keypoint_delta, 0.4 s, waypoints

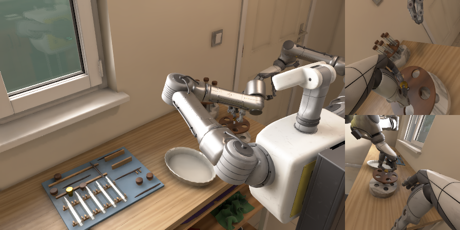R 460 774 1409, -12 93 -35, -97 -18 -16, 104, tips 9 -10 133, 25 112 135, 6 113 135, -11 113 131. L 292 821 1246, -11 99 -4, 34 0 -94, 8, tips 17 -34 122, 19 -69 123, 7 -49 67, -11 -47 60. Base. Camera 1799, 0 54 84, 100 1 0

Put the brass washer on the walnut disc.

R500500500499500500499500500t500500500i500500500m500500500r500500500 L498500499498500508503500493t500492497i501509496m500501500r500500500 B500500500
